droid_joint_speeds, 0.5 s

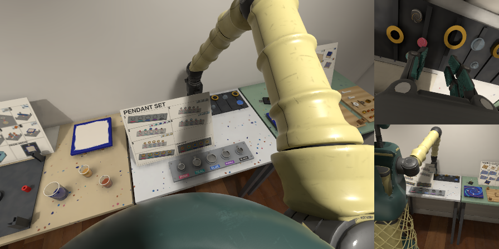R joints 113 14 12 81 -30 -37 16, 843 -274 899, -2 -1 -100, 1 -100 1, 51. Torso joints 794. Base. Head -16 51. Camera 124 -21 1637, 60 -17 -78, -28 -96 0

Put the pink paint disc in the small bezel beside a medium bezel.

[-0.10, -0.11, 0.05, -0.13, 0.02, -0.01, 0.07, 0.54, 0.000, 0.000, 0.000, 0.000, 0.00, 0.00]
